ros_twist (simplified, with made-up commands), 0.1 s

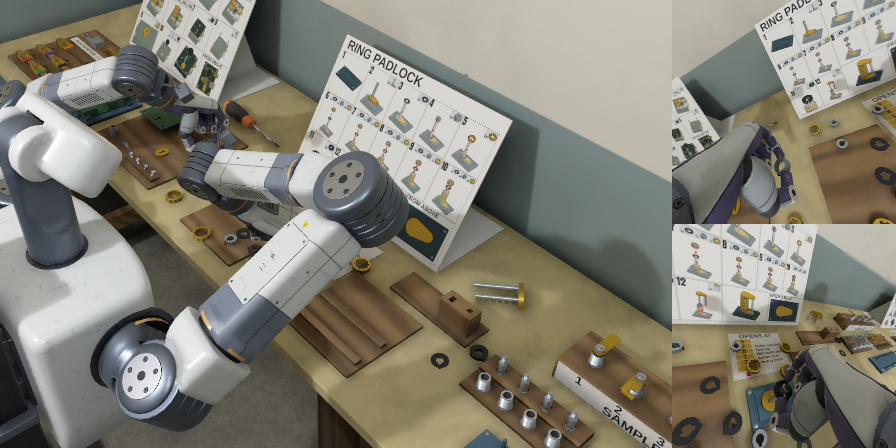R 420 -1 69, 14 14 -98, 74 -68 0, 14, tips 17 26 107, 17 66 108, 6 44 66, -10 42 59, -21 40 54. L 450 262 119, 3 -15 -99, -99 -17 0, 9, tips 18 -30 107, 18 -63 108, 6 -45 63, -10 -43 56, -22 -42 51. Base. Camera -173 -817 952, 51 57 -64, 76 -65 1

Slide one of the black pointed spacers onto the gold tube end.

right_twist: {linear: {x: -0.001, y: 0.001, z: -0.089}, angular: {x: 0.00, y: 0.00, z: 0.00}}
right_gripper: {position: 0.011}
right_thumb: {thumb_x: 0.000, thumb_y: 0.000, thumb_z: 0.000}
right_index: {index_x: 0.000, index_y: 0.000, index_z: 0.000}
right_middle: {middle_x: 0.000, middle_y: 0.000, middle_z: 0.010}
right_ring: {ring_x: -0.003, ring_y: 0.000, ring_z: 0.012}
right_little: {little_x: 0.000, little_y: 0.000, little_z: 0.000}
left_twist: {linear: {x: 0.000, y: 0.000, z: 0.000}, angular: {x: 0.00, y: 0.00, z: 0.00}}
left_gripper: {position: 0.000}
left_thumb: {thumb_x: 0.000, thumb_y: 0.000, thumb_z: 0.000}
left_index: {index_x: 0.000, index_y: 0.000, index_z: 0.000}
left_middle: {middle_x: 0.000, middle_y: 0.000, middle_z: 0.000}
left_ring: {ring_x: 0.000, ring_y: 0.000, ring_z: 0.000}
left_little: {little_x: 0.000, little_y: 0.000, little_z: 0.000}
cmd_vel: {linear: {x: 0.000, y: 0.000}, angular: {z: 0.00}}
